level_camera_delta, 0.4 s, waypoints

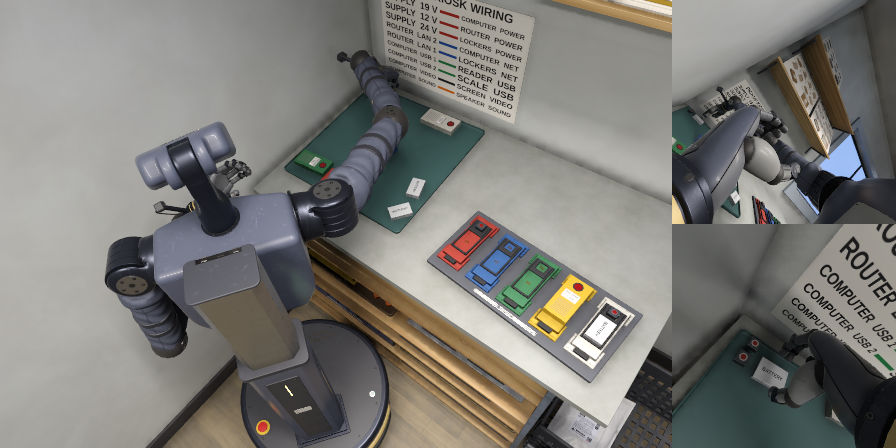R 2 1102 1336, 0 100 0, 64 0 77, 50, tips 15 14 124, 24 79 125, 7 80 125, -10 40 66, -22 39 59. L -377 872 792, 87 -38 -31, -18 34 -92, 52, tips 15 -14 124, 21 -80 125, 4 -80 125, -12 -81 122, -27 -83 109. Base. Camera 1154, -12 80 58, 99 15 0

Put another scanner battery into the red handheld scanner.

R501529500500500500501t500499500r500500500l500500500 L500500500t500501500i500500500m500500500r500500500l499499501 B500500500
